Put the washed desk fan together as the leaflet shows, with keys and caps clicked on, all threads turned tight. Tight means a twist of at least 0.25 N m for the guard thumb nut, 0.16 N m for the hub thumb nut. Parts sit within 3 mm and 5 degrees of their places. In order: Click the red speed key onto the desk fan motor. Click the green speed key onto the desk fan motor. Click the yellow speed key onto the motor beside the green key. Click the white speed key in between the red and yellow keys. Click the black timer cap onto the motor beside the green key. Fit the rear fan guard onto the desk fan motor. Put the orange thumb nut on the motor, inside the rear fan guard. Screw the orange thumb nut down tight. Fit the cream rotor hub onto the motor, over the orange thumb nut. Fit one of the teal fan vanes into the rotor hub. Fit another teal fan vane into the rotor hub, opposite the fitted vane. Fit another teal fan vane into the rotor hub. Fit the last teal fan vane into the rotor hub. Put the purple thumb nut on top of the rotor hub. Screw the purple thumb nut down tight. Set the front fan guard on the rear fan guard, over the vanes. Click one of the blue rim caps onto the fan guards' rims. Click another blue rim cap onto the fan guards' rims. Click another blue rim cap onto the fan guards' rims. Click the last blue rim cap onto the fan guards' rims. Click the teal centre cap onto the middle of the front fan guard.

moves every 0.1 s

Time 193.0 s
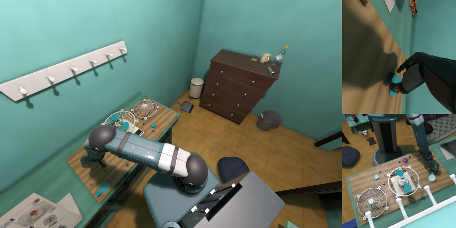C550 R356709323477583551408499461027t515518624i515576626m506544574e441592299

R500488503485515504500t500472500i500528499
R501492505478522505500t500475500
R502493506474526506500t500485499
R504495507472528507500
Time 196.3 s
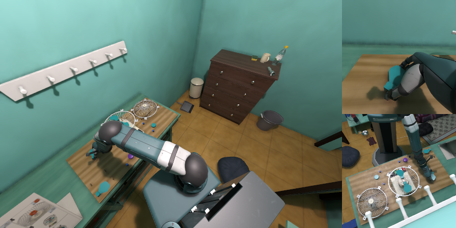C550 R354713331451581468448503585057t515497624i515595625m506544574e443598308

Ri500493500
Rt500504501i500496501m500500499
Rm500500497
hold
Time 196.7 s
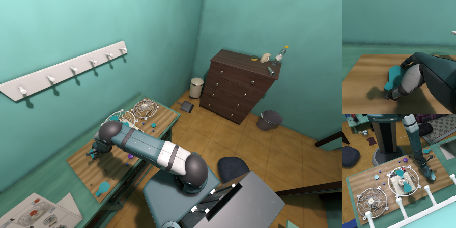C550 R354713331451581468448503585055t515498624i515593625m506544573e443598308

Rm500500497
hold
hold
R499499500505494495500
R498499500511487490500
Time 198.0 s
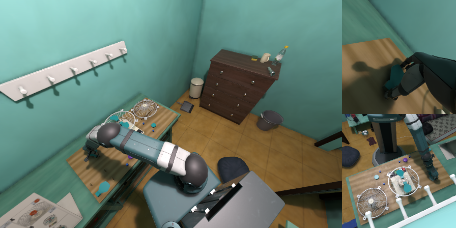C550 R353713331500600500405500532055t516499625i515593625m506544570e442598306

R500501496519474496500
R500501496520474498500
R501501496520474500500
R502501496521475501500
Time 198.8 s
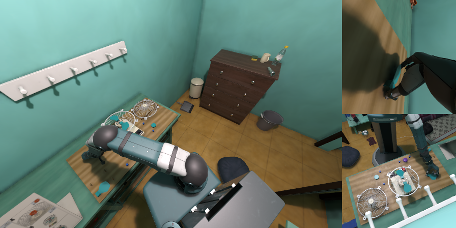C550 R353713330477581554407499463055t515499625i515593625m506544570e441597302

R504503498522485510500
R503502499518490509500t499503500i500497500m500500499
R501502500510494505500t500501500i500499500
R500501500504498502500t500499500i500502500m500500501
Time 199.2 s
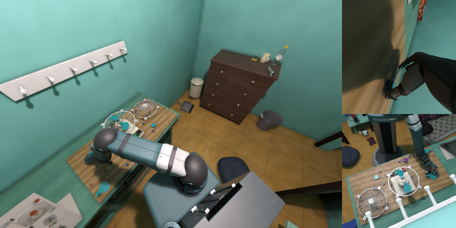C550 R354713330460563567414500448055t515499625i515592625m506544570e440600301

Rt500497500i500504500m500500501
Rt500495500i500505500
Rt500493499i500508499m500500502
Rt500496500
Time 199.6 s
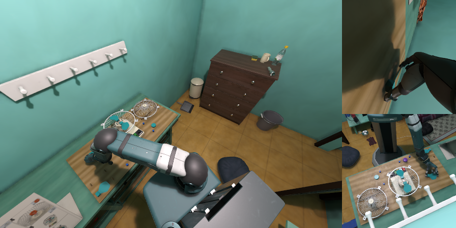C550 R353713330459561567415500448063t515493624i515599625m506544571e440601301

Rt500498500m500500503
Ri500501500
hold
hold
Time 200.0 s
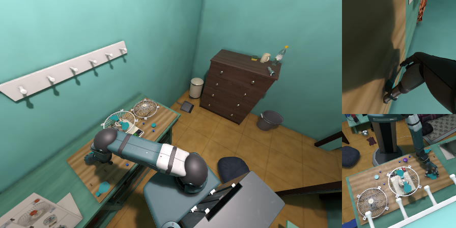C550 R353713330459562567415500448067t515491624i515603624m506544574e440601301

hold
R501498500
R500492500499501500500
R500485500497502501500t500506500i500493501
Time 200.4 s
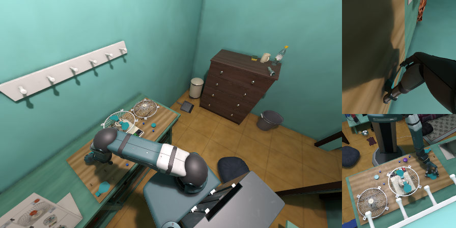C550 R354712330459562567415500448067t515491624i515603625m506544574e440599301

R502483502489507503500t500512500i500486501
R504486504480514505500t500512500i500487500
R506490506472519507500t500511500i500490500
R507493507467522508500t500512500i500490500
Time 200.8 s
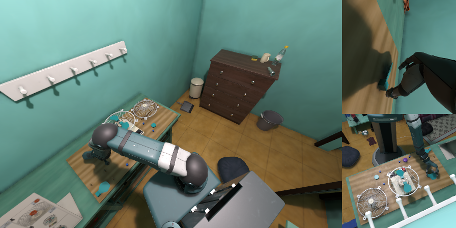C550 R355707331465575556408482466047t515504624i515588625m506544574e442593303

R508495507466524509500t500513500i500488500
R508496508466524510500t500511500i500489500
R509498508466525511500t500499500i500499500
R509499508466525511500t500502500i500497500m500500499
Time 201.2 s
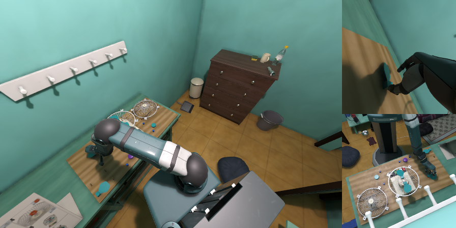C550 R358706333469590529406465506029t515516625i515576626m506544574e444590306

R509500508466525511500i500497500m500500501
R509501508466525511500
R510503508467525512500t500505500m500500501
R511505507467525512500i500496499m500500499
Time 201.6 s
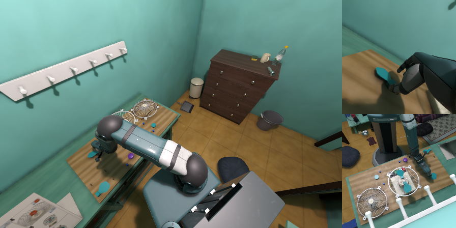C550 R362706335456590493427469561027t515517625i515574626m506544574e445590310

R511507507467524512500i500496499m500500497
R510508507469524512500i500499500m500499500
R508509505474519510500i500502501m500500501
R506508503481514508500
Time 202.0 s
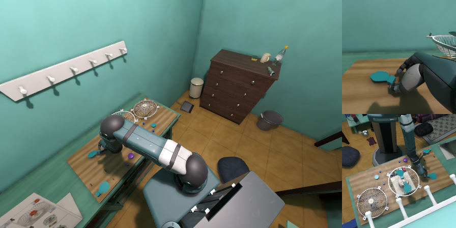C550 R365709336437574474455494589023t515520625i515572625m506543574e445593312

R503505502490508504500i500501500
hold
hold
hold
R495501497500500502500
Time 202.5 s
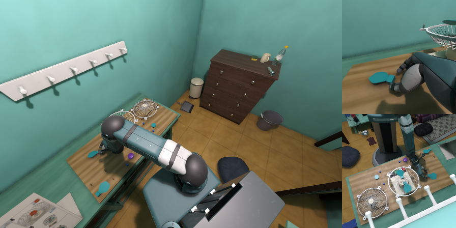C550 R366710337433569472461500592023t515520625i515573625m506544574e445595313

R491503494499500503500
R491507494
R494510496500499501500
R497507499
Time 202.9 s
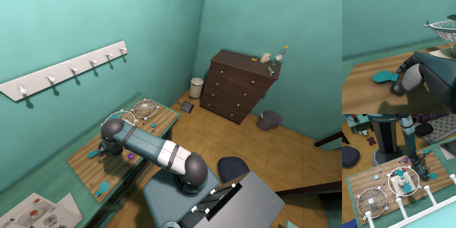C550 R362712335431567471461500592023t515520625i515573625m506544574e444599311

R499503500
hold
Rt500506500i500495500
hold
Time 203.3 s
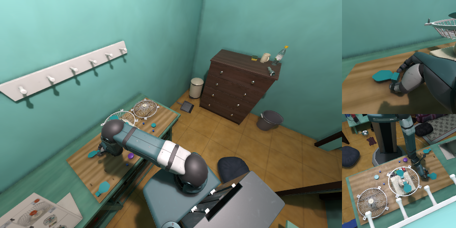C550 R362713334431566471461500592022t515521625i515573625m506544574e443600311

Ri500495500
Rt500505500i500495500
Rt500505500i500495500
Rt500505500i500495500
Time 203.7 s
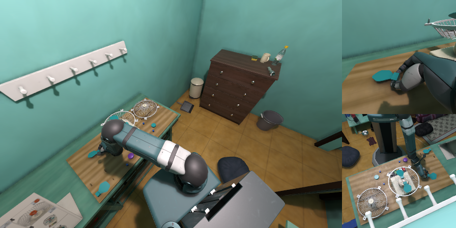C550 R362713334431566471461500592013t515528625i515567626m506544574e443600311

Rt500501499i500498499
Rt500504499i500495499m500500498
Rm500500497
Rt500505499m500500497
